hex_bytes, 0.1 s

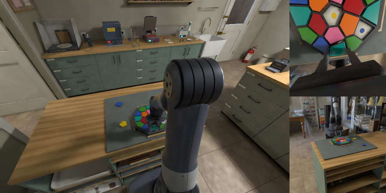R 64 621 399, 0 100 0, 91 0 41, 58. Base. Camera 1532, 0 66 75, 100 0 0

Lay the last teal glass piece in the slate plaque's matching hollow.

8037FE810800800800805800800800
